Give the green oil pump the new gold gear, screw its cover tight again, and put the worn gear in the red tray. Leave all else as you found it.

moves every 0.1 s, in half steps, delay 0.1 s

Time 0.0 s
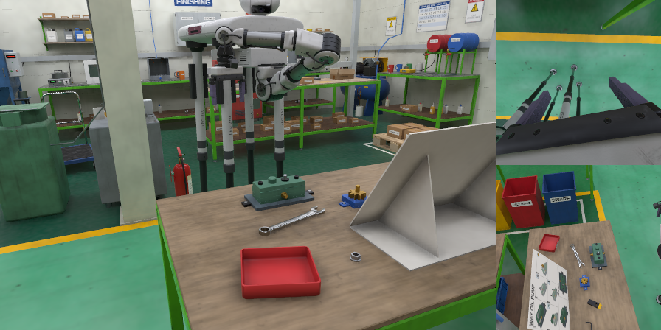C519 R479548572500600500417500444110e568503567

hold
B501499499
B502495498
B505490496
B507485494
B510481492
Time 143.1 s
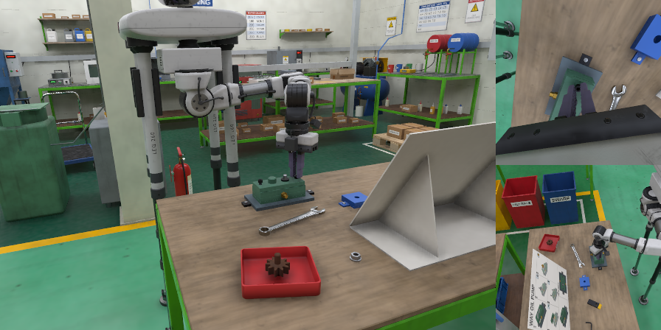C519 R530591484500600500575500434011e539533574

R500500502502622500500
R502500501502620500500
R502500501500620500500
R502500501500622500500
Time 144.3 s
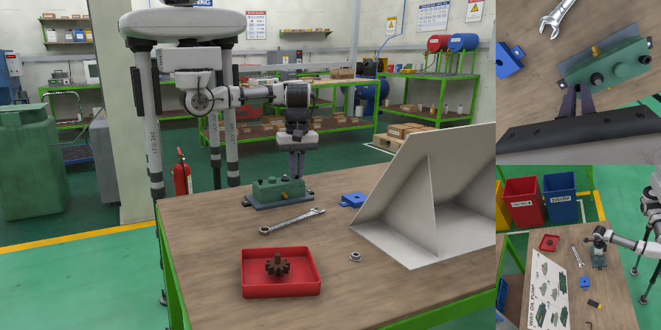C519 R530591484500600500400500491015e540540574

hold
hold
R500500500
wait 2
R500500500500452500500
R500500500500406500500
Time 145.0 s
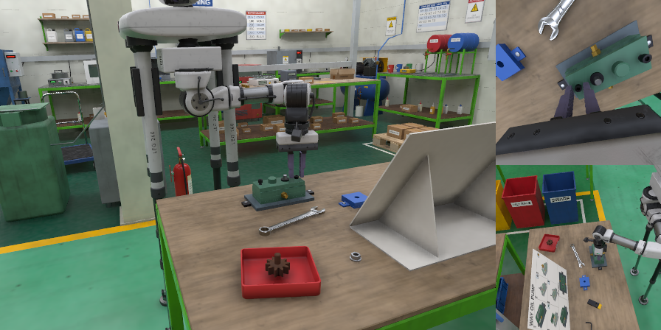C519 R530591484500600500400500493020e540540574

R500500500500386500500
R502500500498384500500
R502500500498382500500
R500500502500382500500
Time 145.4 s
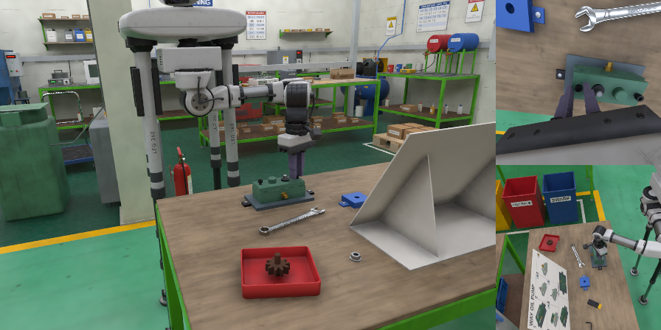C519 R530591484500600500432500427020e540538574

R500500500500384500500
R500500500500384500500e500494498
R500500500498384500500
R500500500498384500500
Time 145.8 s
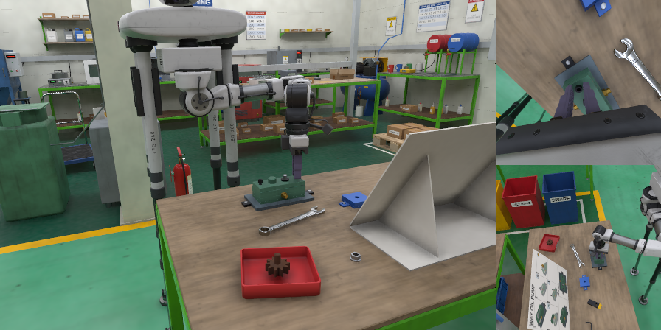C519 R531591484500600500510500401020e540536574

R500500500500384500500
R500500500500384500500
R500500500500384500500
R500500500500382500500e499490504
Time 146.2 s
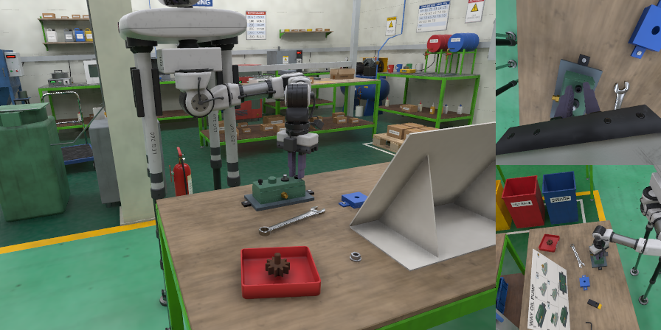C519 R531591484500600500581500442020e539533574

R500500500500382500500
R500500500500384500500
R500500500498384499500
R500500500498384499500
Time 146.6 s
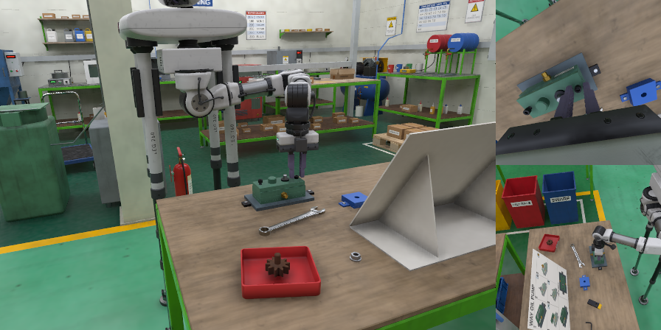C519 R531591484500600501597500523020e539530574

R500500500500384500500e499486502
R500500500500384500500
R500500500500384500500
R500500500500390500481
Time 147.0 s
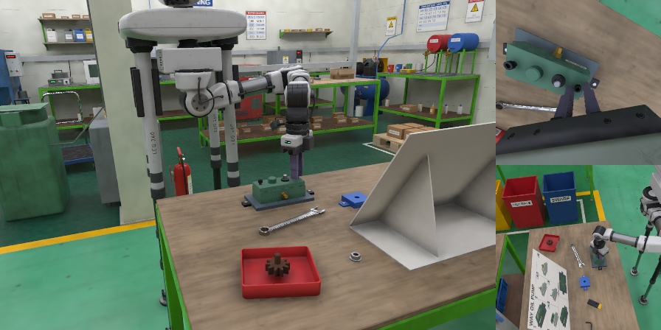C519 R531591484500600500548500588020e538527574

R500500500500426500500
R500500500500466500500
hold
R500500502500498500500
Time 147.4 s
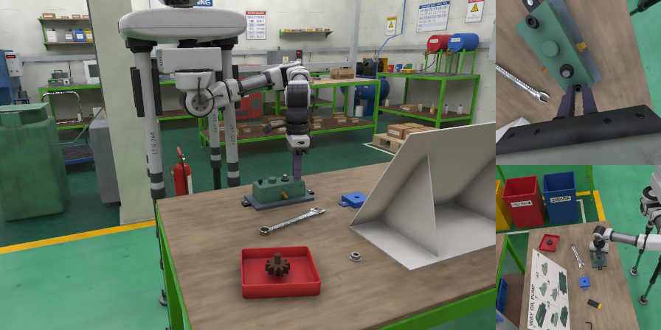C519 R531591484500600500495500600013e538524574

hold
hold
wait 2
R500500502500548500500e502516501
R500500502500594500500
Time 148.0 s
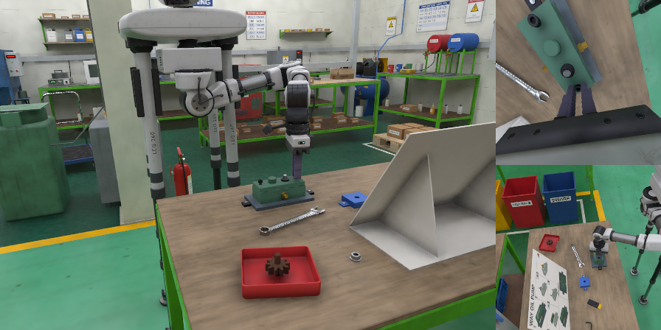C519 R531591484500600500496500600012e538524574

R500500502500614500500
R500500502500616500500
R500500502500618500500
R500500502502618500500
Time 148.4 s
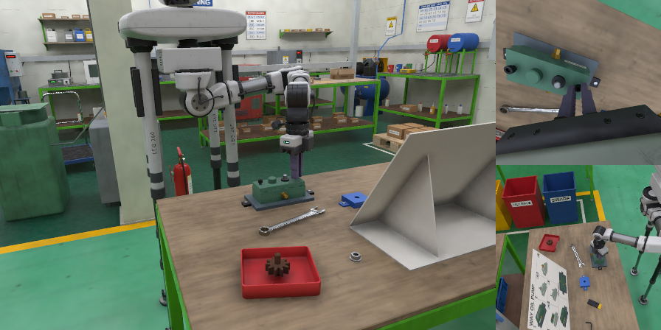C519 R530591484500600500570500571012e539528574

R500500502502618500500e503520503
R500500502502618500500
R500500502502618500500
R501500504500616500500
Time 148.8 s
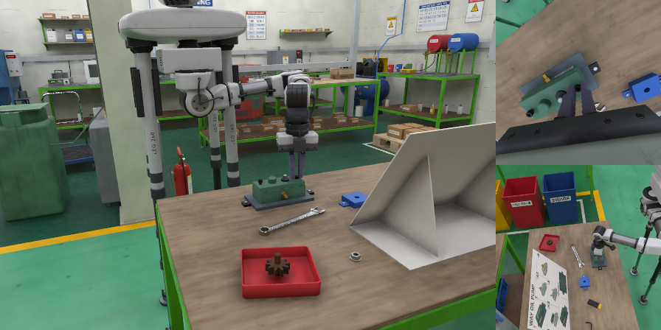C519 R530591483500600500600500495012e539531574

R501500504500616500500
R501500504502618500500
R502500501502618500500
R502500501502618500500
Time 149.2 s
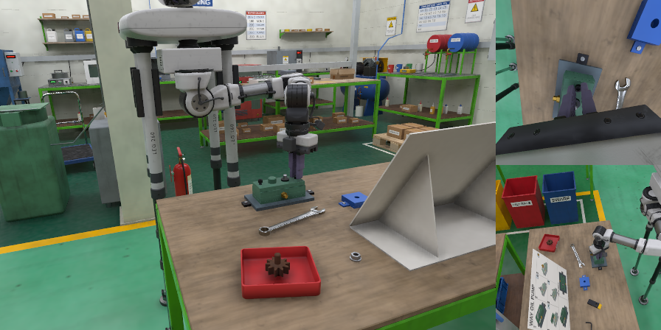C519 R530591484500600500563500422012e539534574

R502500501502618500500e502514500
R502500501502618500500
R500500502500616500500
R499500502500616500500
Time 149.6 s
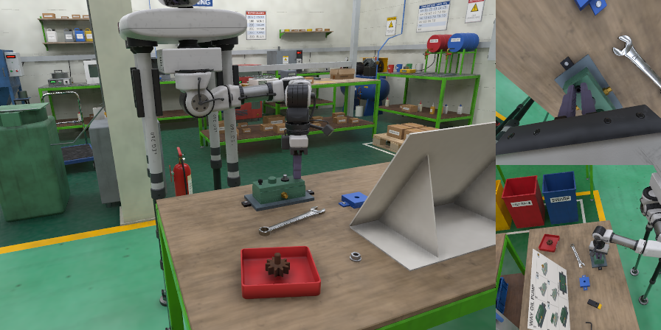C519 R531591484500600500483500401011e540536574

R499500502500618500500
R499500502502618500500
R500500502502618500500
R500500502502610500507e501516498
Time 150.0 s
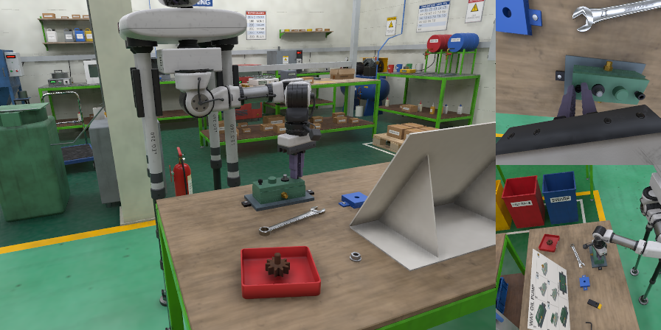C519 R530591484500600500416500446013e540538574

R500500502500574500500
R502500500500534500500
hold
R502500500500504498500
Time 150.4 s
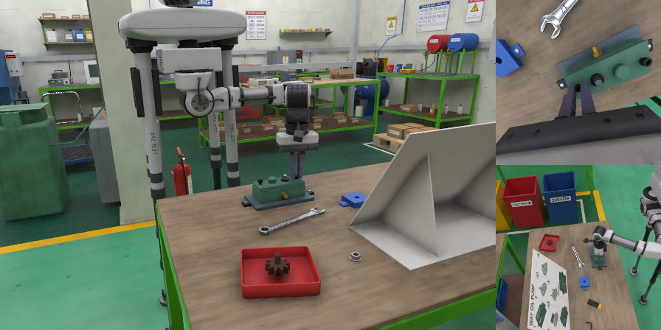C519 R530591484499600500401499488011e540540574

hold
R500500500500500500500
hold
hold
R500488500500456500500
